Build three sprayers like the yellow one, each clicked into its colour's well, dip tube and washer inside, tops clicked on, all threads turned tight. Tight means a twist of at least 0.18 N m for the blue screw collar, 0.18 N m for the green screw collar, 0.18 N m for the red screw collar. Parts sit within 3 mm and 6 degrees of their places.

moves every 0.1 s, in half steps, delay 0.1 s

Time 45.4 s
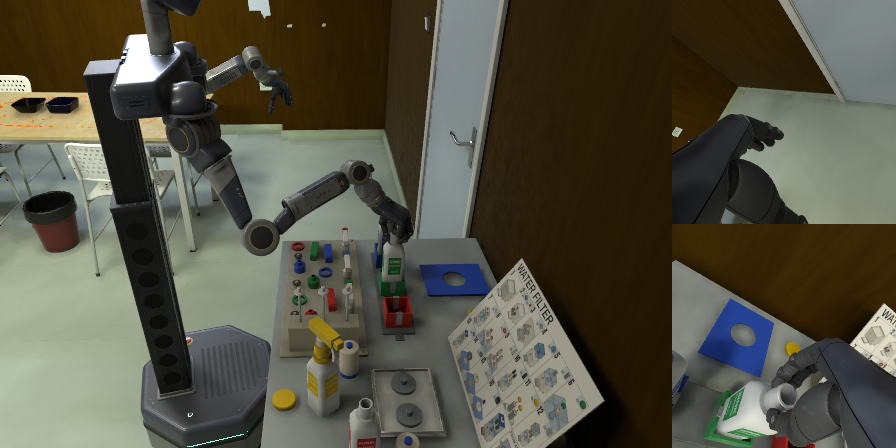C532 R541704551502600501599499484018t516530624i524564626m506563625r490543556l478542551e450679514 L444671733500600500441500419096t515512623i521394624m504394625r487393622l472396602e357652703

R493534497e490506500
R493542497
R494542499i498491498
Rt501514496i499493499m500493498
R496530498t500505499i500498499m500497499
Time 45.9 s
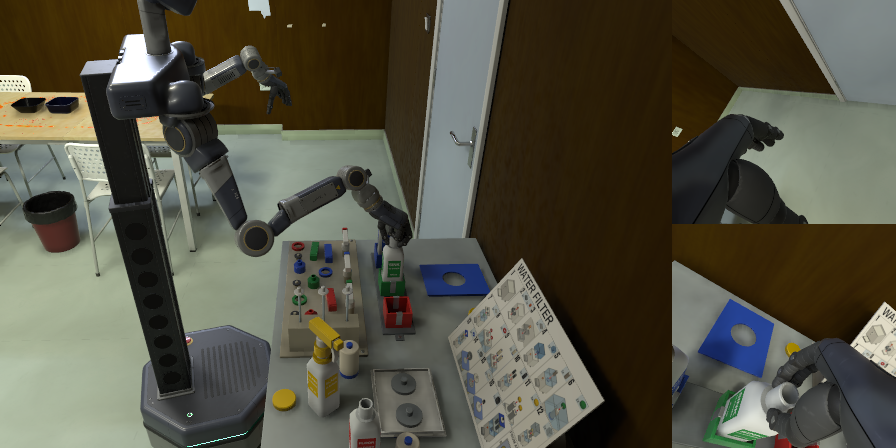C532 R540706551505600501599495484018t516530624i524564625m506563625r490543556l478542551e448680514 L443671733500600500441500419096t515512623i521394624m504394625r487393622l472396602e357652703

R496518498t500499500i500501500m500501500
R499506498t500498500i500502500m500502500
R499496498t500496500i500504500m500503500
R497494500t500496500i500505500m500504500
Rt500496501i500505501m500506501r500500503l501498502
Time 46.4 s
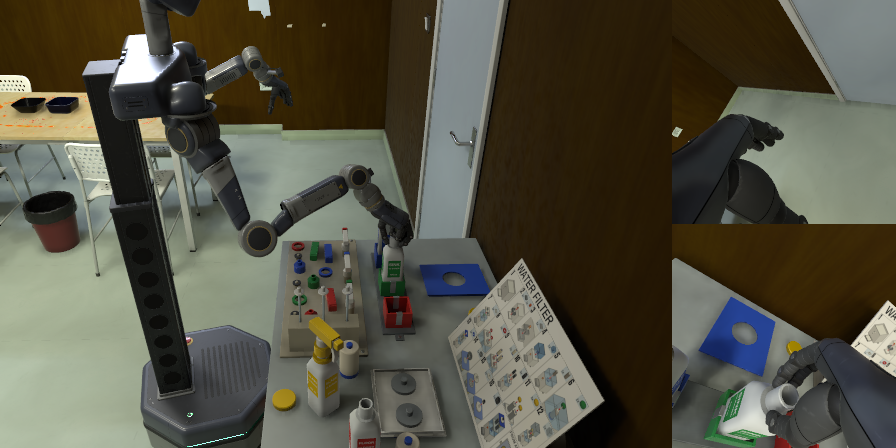C532 R541706551502600501599498484023t515527624i524565625m506565624r490543556l478542551e449679514 L444671733500600500441500419096t515512623i521394624m504394625r487393622l472396602e357652703

R496496498r500499504l501498503
Rr500498507l501498506
Rr500499504
Rr500500504
R500500497r500500502l500500502
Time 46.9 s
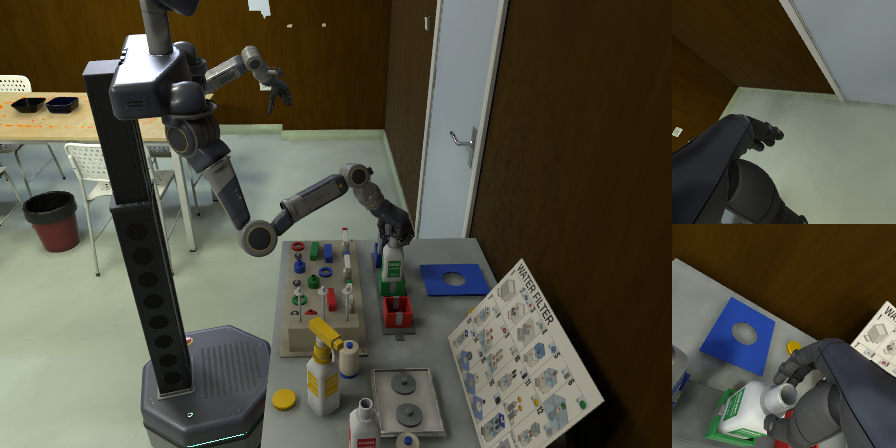C532 R540705551502600501599498484033t515523625i524570626m506571625r490541562l479539557e449679514 L444671733500600500441500419096t515512623i521394624m504394625r487393622l472396602e357652703

Rr500500502l500500502
Rr500500502
R498500497
Rr500499501
hold
R499488498
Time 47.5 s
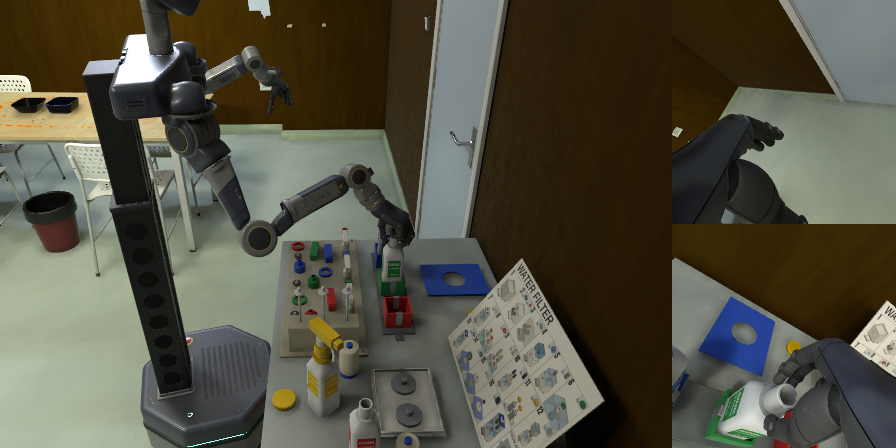C532 R540705550502600501599498484033t515523625i524570626m506571625r490541566l479539559e449679514 L444671733500600500441500419096t515512623i521394624m504394625r487393622l472396602e357652702

R499466498
R498448497500502500500
R497440490500506500500
R493448470500510500500e515482484
R486464443500512500500
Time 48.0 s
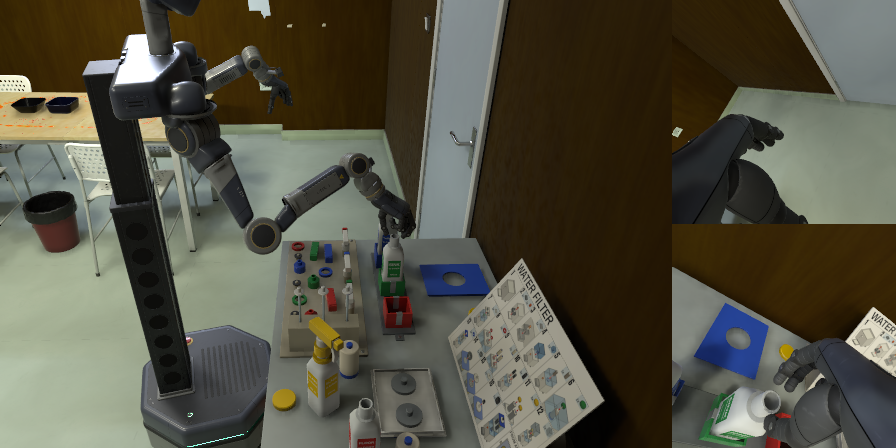C532 R540696549502600501598498482033t515523625i524570626m506571625r490540566l479539559e453676513 L444671733500600500441500419096t515512623i521394624m504394625r487393622l472396602e357652702

R481482415501514502500
R479494399501516502500
R477500390498516501500
R476504389498516501500e461508474
R476502389500516500500e463504473
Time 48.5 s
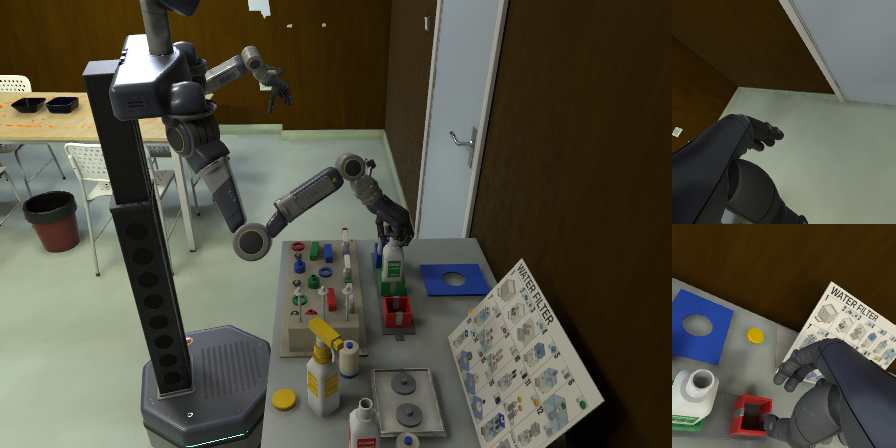C532 R536691527502600501595499469033t515523625i524570626m506571625r490540566l479539559e447677507 L444671733500600500441500419096t515512623i521394624m504394625r487393622l472396602e357652703

R476502392500516500500e468502476
R476500392500516500500
R477500390500516500500
R477502390498516501500
R476502389498516501500
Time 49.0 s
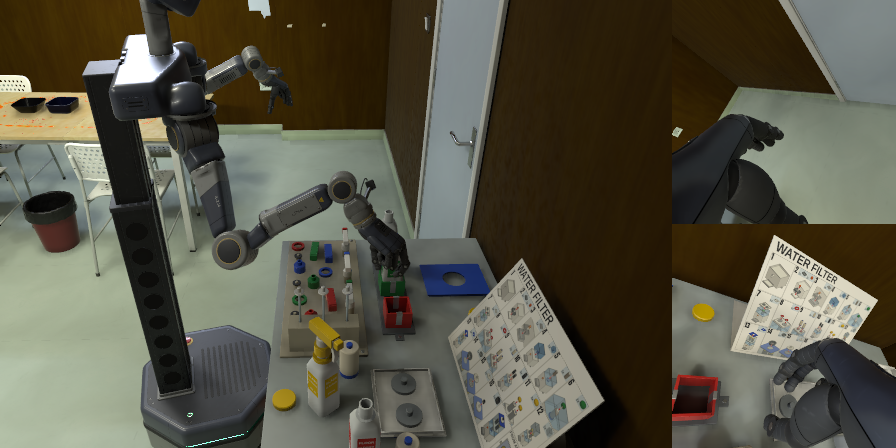C532 R530691497502600501589499455033t515523625i524570626m506571625r490540566l479539559e438678501 L444671733500600500441500419096t515512623i521394624m504394625r487393622l472396602e357652703

R477500390500516500500e484488475
R476500392500516500500e484484472
R475500390498516501500
R476502392498516501500
R477500390500514500500
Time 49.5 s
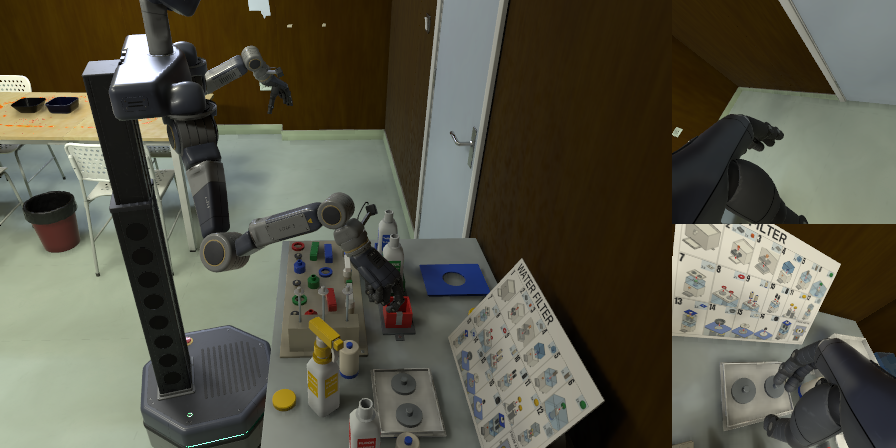C532 R524692467501600501581500442033t515523625i524570626m506571625r490540566l479539559e433675494 L444671732500600500441500419096t515512623i521394624m504394625r487393622l472396602e357652703

R477500390500516500500
R476500392499516498500
R476500392497516500500e499468468
R476500392498516501500
R476500392500516500500
